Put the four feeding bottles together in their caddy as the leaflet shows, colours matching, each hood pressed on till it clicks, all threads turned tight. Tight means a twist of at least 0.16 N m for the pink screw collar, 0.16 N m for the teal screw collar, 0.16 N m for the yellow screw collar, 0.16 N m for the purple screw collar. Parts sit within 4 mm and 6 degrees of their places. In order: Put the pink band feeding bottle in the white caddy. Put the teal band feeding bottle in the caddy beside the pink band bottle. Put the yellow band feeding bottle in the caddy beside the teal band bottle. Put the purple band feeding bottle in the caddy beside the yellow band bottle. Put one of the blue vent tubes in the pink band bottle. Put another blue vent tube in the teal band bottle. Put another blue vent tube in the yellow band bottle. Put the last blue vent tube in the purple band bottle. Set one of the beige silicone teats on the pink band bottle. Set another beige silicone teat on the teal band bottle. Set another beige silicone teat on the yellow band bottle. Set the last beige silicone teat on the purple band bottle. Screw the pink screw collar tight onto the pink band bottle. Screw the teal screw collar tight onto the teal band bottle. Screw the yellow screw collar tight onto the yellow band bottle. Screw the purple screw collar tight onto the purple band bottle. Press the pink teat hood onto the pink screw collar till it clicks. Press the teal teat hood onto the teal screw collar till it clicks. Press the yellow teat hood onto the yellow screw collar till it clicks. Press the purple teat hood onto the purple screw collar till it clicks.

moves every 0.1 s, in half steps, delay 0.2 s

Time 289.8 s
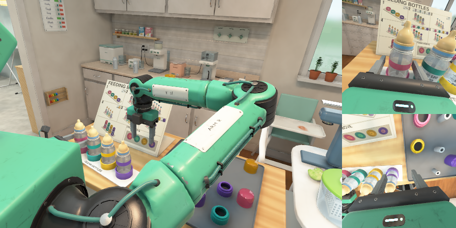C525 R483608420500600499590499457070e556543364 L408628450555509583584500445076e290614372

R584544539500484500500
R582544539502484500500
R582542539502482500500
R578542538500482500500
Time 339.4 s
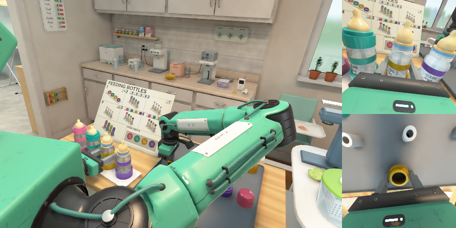C525 R507641421501600499461499408057e564551358 L446628426555510583584500445053e324637382

R498490498 L498498498502500500490
R498476498500498500500e498488498
R488454500500486500500e494476499 L500498498500500500500
R470430500500468500500e488470504
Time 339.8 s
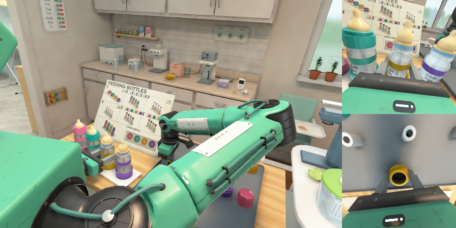C525 R507640421500600499462499408057e564551358 L446628426555509583584500445053e323637382

R453420498500450500500e481468511
R439424498500436500500e472470520
R433432499500428500500
R431432499500426500500 L498498498
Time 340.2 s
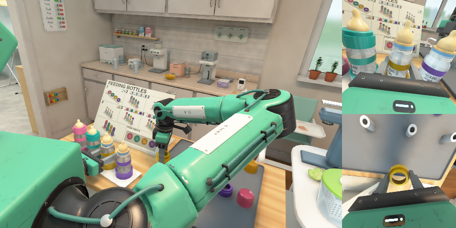C525 R502628421500600499483499402056e562544358 L446628426555509583584500445053e324637382

R431432499500424500500
R431434499500424500500e460476530
R431434499500426500500e458476530
R431434499500426500500e458480530
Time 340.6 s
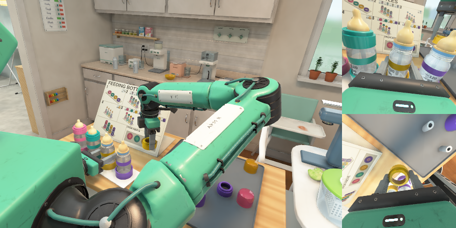C525 R487613422501600500537499407056e555539363 L446628426555509583584500445053e324637382

R431440499500424500500e458486530
R431452499500424500500e456490532
R432466501500426500500e454498534
R431480499500426502500e453506537
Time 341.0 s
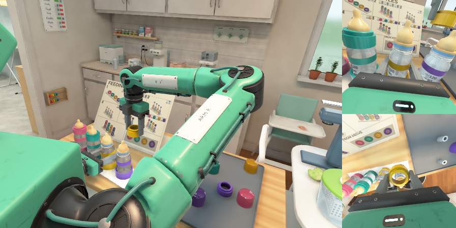C525 R472600422501600500581499442056e547534369 L445628426555509583584500445053e324637382

R433490499500424500500e454512536
R433494499500424500500e452510535
R437500498500432500500e454512532
R447510497500442502500e462518529
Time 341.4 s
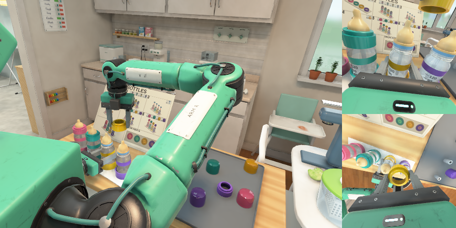C525 R456594423501600500600499502056e537534376 L445628426555509583584500445053e324637382

R461518497500456502500
R478522499500474500500
R490518497500488500500
hold
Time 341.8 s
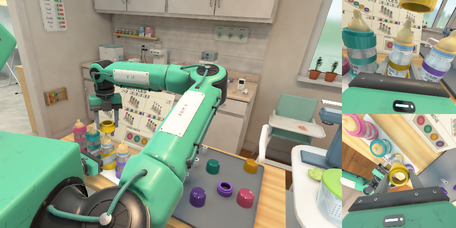C525 R445597423500600499592500540056e529537382 L445628426555509583584500445053e324637382

hold
R502498498
hold
hold
hold
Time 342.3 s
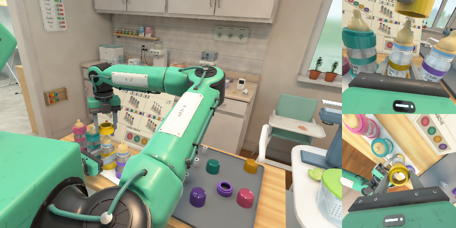C525 R445599423500600499590500543057e528539383 L445628426555509583584500445053e324637382

hold
R502500498 L502498498
hold
R501498496 L502498498
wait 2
R500510498
R500522498
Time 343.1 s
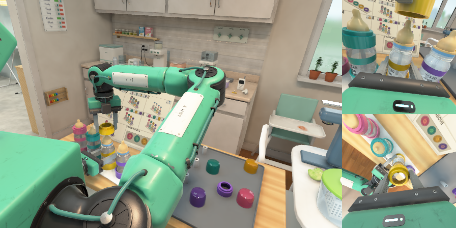C525 R445599423500600499590500543057e528539383 L446628426555509583584500445053e324637382

R500534498
R499538496
R499532496
R499522496
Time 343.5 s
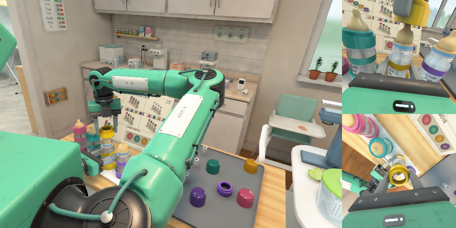C525 R445603423500600499590500543057e528541384 L446628426555509583584500445053e324637382

R500510498
hold
hold
hold
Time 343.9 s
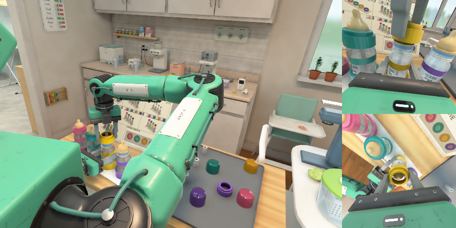C525 R445609423501600499590500543057e528544385 L446628426555509583584500445053e324637382

hold
R500510498
R500520500
R500524500
R500520498e498506502
R499514496
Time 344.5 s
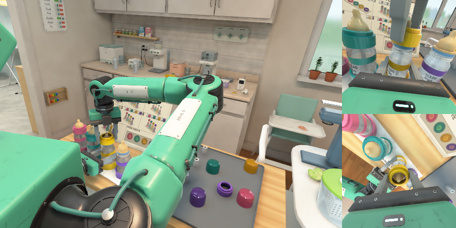C525 R445611423501600500590500543057e528545385 L446628426555509583584500445053e324637382

R502506498
hold
hold
R502506498500528500500
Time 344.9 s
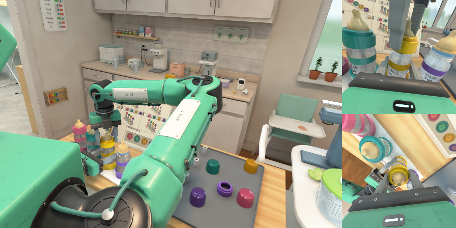C525 R445614423501600500590500543056e528546385 L446628426555509583584500445053e324637382

R500506498500560500500
R500506498500586500500
R500506498500602500500e492484499
R500506498500610500500
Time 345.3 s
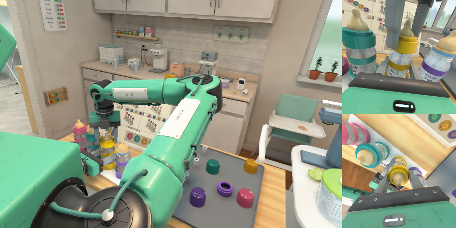C525 R444614423501600500599500515056e527545385 L446628426555509583584500445053e324637383

R500506498500610500500
R500506498500610500500e490480497
R500506498500610500500
R500506498500610498500
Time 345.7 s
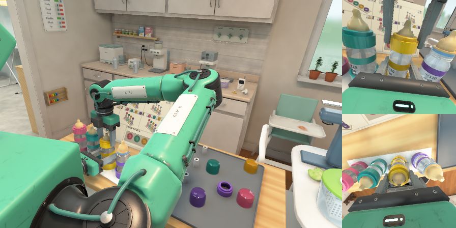C525 R444614423500600499580499439056e526541385 L446628426555509583584500445053e324637382

R502506500500610498500e485476496
R502506500500610500500
R502506500500610498500
R502506500500610498500e481474496
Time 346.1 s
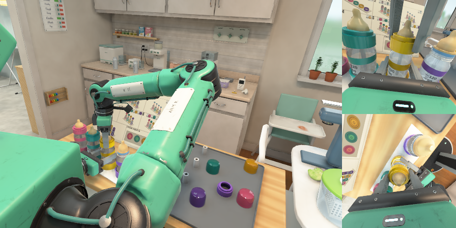C525 R444615423500600499510499401056e524535383 L446628426555510583584499445053e324637382

R502506500500610498500
R502508500500612498500
R504508499500610498500e477470493
R504508499500610498500
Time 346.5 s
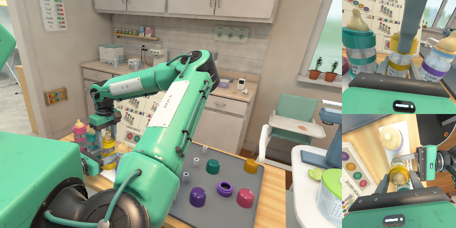C525 R444615424500600499435499424056e521529382 L446628426555510583584499445053e324637383

R504508497500610498500
R504508497500610498500
R504508497500610498500e466466490
R504508497500610498500
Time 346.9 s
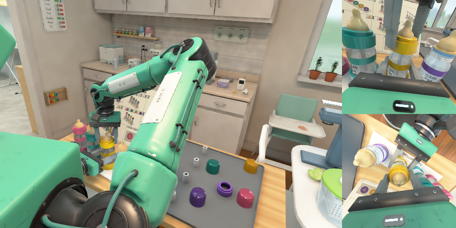C525 R444615424500600499400500496056e516522380 L446628426555510583584500445053e324637383

R504508497500610498500
R506508497500612498500e477484495
R506508497500608498500e492500501
R506508497500592498500e497506505
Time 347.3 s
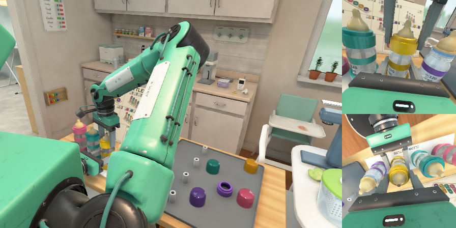C525 R444615424499600500422500562056e510514376 L446628426555510583584500445053e324637383

R506508497500572498500e490500503
R506508497500542498500e488498502
hold
hold
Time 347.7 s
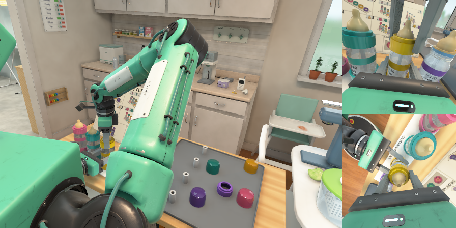C525 R444615423499600500478500598056e509512376 L446628426555510583584500445053e324637383

hold
R504508497500500498512
hold
hold
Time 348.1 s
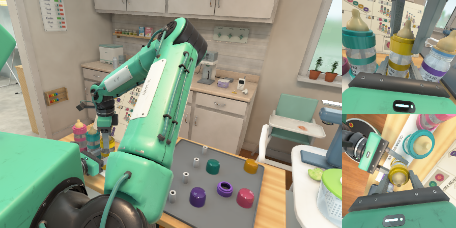C525 R445615423499600500484500599058e508512375 L446628426555510583584500445053e324637383

hold
R501496496500484500500
R500496498500456500500
R500498498500428500500
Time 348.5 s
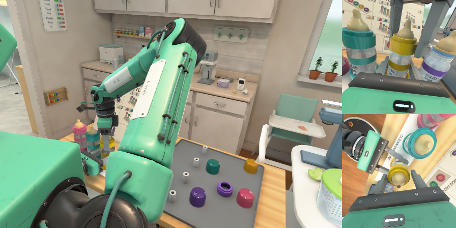C525 R445616423500600500483500599068e508512376 L446628426555509583584500445053e324637383

R502500498500406500500
R502498498500396502500
R500498498500392502500
R500498498500392500500
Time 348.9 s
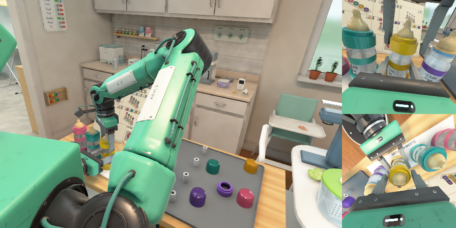C525 R445616423500600499431501573068e513517378 L446628426555509583584500445053e324637383

R500498498500392500500e518534514
R500498498500392500500
R499498496500392500500
R499500496500392502500
